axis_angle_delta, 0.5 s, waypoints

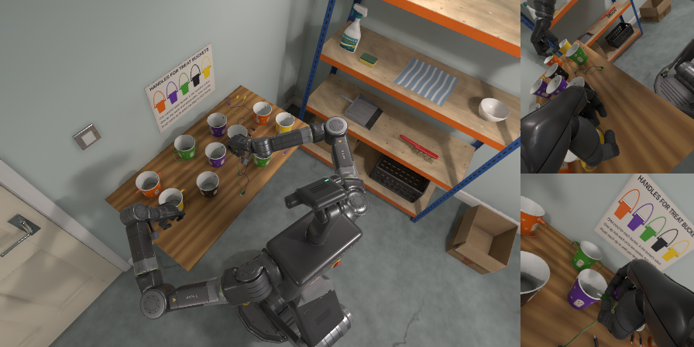R 579 -68 991, 27 10 -96, 91 30 28, 0, tips 18 35 107, 19 54 109, 7 45 63, -10 42 57, -22 42 51. L 430 325 962, -6 -1 -100, -4 100 0, 12, tips 17 -28 107, 18 -66 107, 6 -43 74, -10 -40 66, -21 -38 59. Base. Camera -107 375 2143, 38 -36 -85, -60 -80 7

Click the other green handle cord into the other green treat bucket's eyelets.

right position: 0.1 0.2 1.2; rotation: -0.09 -0.59 0.80 2.5; thumb: 0.2 1.5 -0.8; index: 0.3 -1.4 -1.0; middle: 0.0 0.0 0.1; ring: 0.0 0.0 0.0; little: 0.0 0.0 0.0
left position: 0.0 0.0 0.0; gripper: 1.2; thumb: 0.0 0.0 0.0; index: 0.0 0.0 0.0; middle: 0.0 0.0 0.0; ring: 0.0 0.0 -0.1; little: 0.0 0.0 0.0
base: 0.0 0.0 0.0
